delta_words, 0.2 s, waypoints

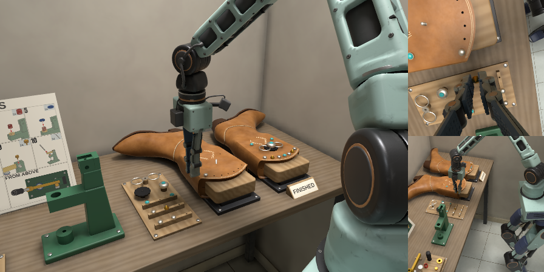R -29 422 721, -1 100 1, 48 1 -88, 11. Base. Camera 1345, 0 42 91, 100 0 0

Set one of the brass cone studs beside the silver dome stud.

R right 34 away 21 tipaway 0 close 11
